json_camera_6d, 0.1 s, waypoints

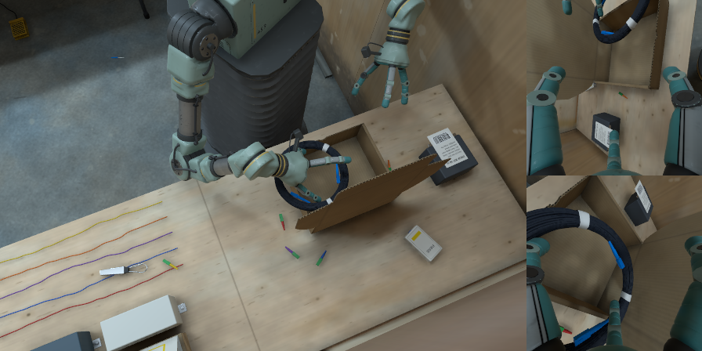R 161 -6 1145, 77 12 62, 42 65 -64, 142, tips 0 -96 137, 88 51 134, -62 37 152. L 332 -218 1157, -16 92 36, -78 -34 53, 142, tips 0 82 147, 71 -41 147, -71 -41 147. Base. Camera 1243, 0 -34 -94
{"right": {"position": [0.161, -0.006, 1.145], "rotation": [0.480, -0.754, -0.448, 0.416, 0.645, -0.641], "gripper": 0.142, "thumb": [0.000, -0.096, 0.137], "index": [0.088, 0.051, 0.134], "middle": [-0.062, 0.037, 0.152]}, "left": {"position": [0.332, -0.218, 1.157], "rotation": [-0.609, 0.194, -0.769, -0.777, -0.341, 0.529], "gripper": 0.142, "thumb": [0.000, 0.082, 0.147], "index": [0.071, -0.041, 0.147], "middle": [-0.071, -0.041, 0.147]}, "base": [0.000, 0.000, 0.000]}

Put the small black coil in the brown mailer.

{"right": {"position": [0.251, -0.032, 1.166], "rotation": [0.521, -0.719, -0.461, 0.355, 0.673, -0.649], "gripper": 0.142, "thumb": [0.000, -0.123, 0.113], "index": [0.088, 0.051, 0.134], "middle": [-0.085, 0.071, 0.119]}, "left": {"position": [0.332, -0.218, 1.157], "rotation": [-0.609, 0.187, -0.770, -0.777, -0.337, 0.533], "gripper": 0.142, "thumb": [0.000, 0.082, 0.147], "index": [0.071, -0.041, 0.147], "middle": [-0.071, -0.041, 0.147]}, "base": [0.000, 0.000, 0.000]}
